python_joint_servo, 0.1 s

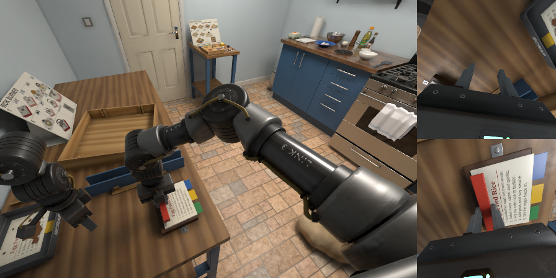R joints 93 -15 -117 77 -64 9 -9, 474 77 61, 0 0 -100, 21 -98 0, 21. L joints 101 43 -117 123 -70 -3 119, 433 293 117, 0 0 -100, 74 67 0, 52. Torso joints 836. Base. Camera 131 -18 658, 72 -17 -67, -23 -97 0
right.servo_j([1.615, -0.267, -2.038, 1.336, -1.115, 0.150, -0.150])
right.gripper.move(0.021)
left.servo_j([1.770, 0.756, -2.041, 2.143, -1.214, -0.059, 2.082])
left.gripper.move(0.052)
torso.move(0.836)
base.move(0.000, 0.000, 0.000)

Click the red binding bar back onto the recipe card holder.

right.servo_j([1.593, -0.271, -2.052, 1.322, -1.105, 0.136, -0.158])
right.gripper.move(0.000)
